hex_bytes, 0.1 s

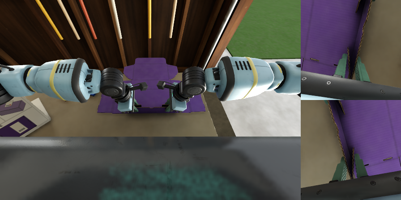R 82 476 282, -27 96 12, 4 -11 99, 20. L -70 478 281, 25 96 13, 2 12 -99, 20. Base. Head 0 56. Camera 1399, 0 83 56, 100 0 0

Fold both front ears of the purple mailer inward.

7E27FE747800800800C527E17FB74F800800800D19800800800800800
